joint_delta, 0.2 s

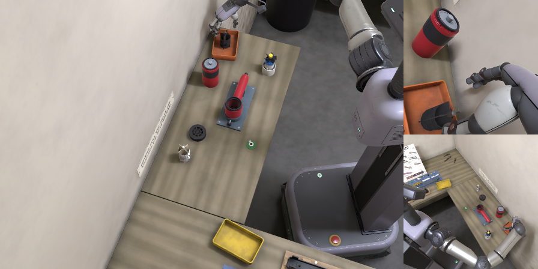R joints 131 94 52 84 -72 -59 -34, 459 -471 111, 3 2 -100, 95 32 4, 66, tips 12 1 105, 20 78 107, 5 81 105, -9 33 55. Torso joints 712. Camera 627 664 1480, -3 -47 -88, -99 11 -3

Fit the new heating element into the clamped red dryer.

R500479507565446520621484t500507500i500494498m500488500r500500500
